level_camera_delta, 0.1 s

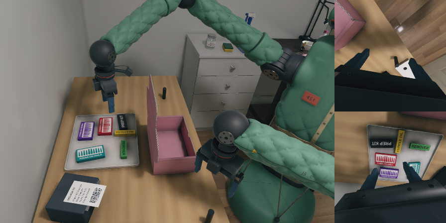R -187 557 741, 1 100 0, 48 0 -88, 69. L 184 583 431, 0 100 0, 74 0 -68, 110. Base. Camera 702, 5 61 79, 100 -8 0

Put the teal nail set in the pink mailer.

R483510446499506500500 L500500500500500500500 B500500500
